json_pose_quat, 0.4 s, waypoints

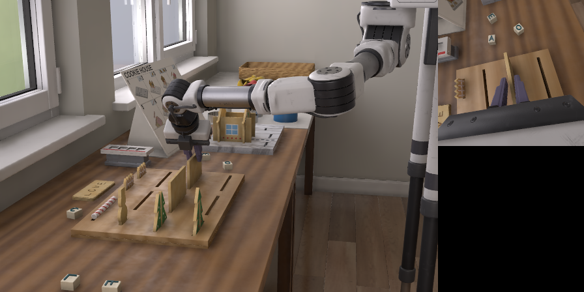R 712 126 87, 0 -58 -81, -100 -1 0, 16. Base. Camera 327 1552 511, 21 -94 -26, -98 -22 0
{"arm": {"position": [0.712, 0.126, 0.087], "rotation": [0.217, 0.676, -0.670, 0.216], "gripper": 0.016}, "base": [0.000, 0.000, 0.000]}

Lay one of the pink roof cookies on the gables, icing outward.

{"arm": {"position": [0.712, 0.123, 0.074]}}
